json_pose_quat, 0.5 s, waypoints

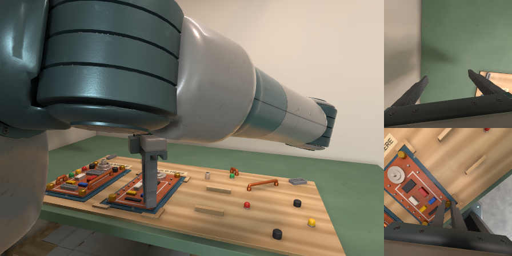R 402 -164 36, 0 0 -100, -86 -51 0, 17. L 804 275 112, 0 0 -100, 8 -100 0, 128. Base. Camera -135 -332 328, 97 13 -20, 14 -99 3
{"right": {"position": [0.402, -0.164, 0.036], "rotation": [0.001, 0.870, -0.493, -0.001], "gripper": 0.017}, "left": {"position": [0.804, 0.275, 0.112], "rotation": [0.000, -0.999, -0.042, -0.001], "gripper": 0.128}, "base": [0.000, 0.000, 0.000]}

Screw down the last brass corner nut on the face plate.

{"right": {"position": [0.403, -0.164, 0.037], "rotation": [-0.002, 0.810, -0.587, 0.001], "gripper": 0.000}}
